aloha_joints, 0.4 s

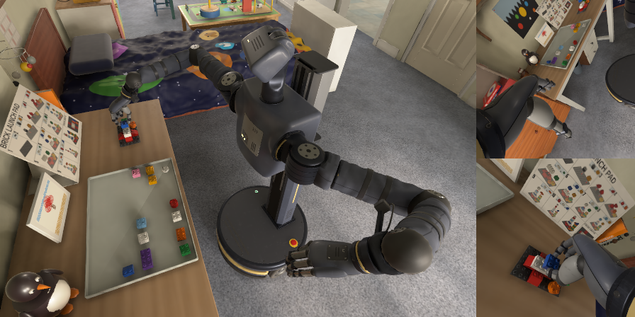R joints 66 90 -72 98 77 -48 19, 504 -529 93, 1 0 -100, 99 -11 1, 14, tips 16 27 124, 17 67 125, 7 46 63, -10 42 56, -22 42 51. L joints 91 126 -60 116 132 -92 -44, 222 470 284, 0 0 -100, -71 70 0, 96, tips 15 12 123, 21 -106 124, 4 -106 125, -13 -107 122, -28 -104 102. Torso joints 542. Base. Camera 499 571 902, -33 -58 -74, -88 48 2
[1.589, 2.195, -1.046, 2.016, 2.309, -1.613, -0.767, 1.00, 0.015, 0.012, 0.123, 0.021, -0.106, 0.124, 0.004, -0.106, 0.125, -0.013, -0.107, 0.122, -0.028, -0.104, 0.102, 1.149, 1.572, -1.257, 1.711, 1.352, -0.837, 0.333, 0.15, 0.016, 0.027, 0.124, 0.017, 0.067, 0.125, 0.007, 0.046, 0.063, -0.010, 0.042, 0.056, -0.022, 0.042, 0.051, 0.542, 0.000, 0.000, 0.000]

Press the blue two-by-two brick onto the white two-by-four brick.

[1.589, 2.195, -1.046, 2.016, 2.309, -1.613, -0.767, 1.00, 0.015, 0.012, 0.123, 0.021, -0.106, 0.124, 0.004, -0.106, 0.125, -0.013, -0.107, 0.122, -0.028, -0.104, 0.102, 1.131, 1.556, -1.269, 1.705, 1.303, -0.825, 0.388, 0.00, 0.021, 0.061, 0.110, 0.021, 0.033, 0.110, 0.007, 0.046, 0.063, -0.011, 0.042, 0.056, -0.022, 0.042, 0.051, 0.542, 0.000, 0.000, 0.000]
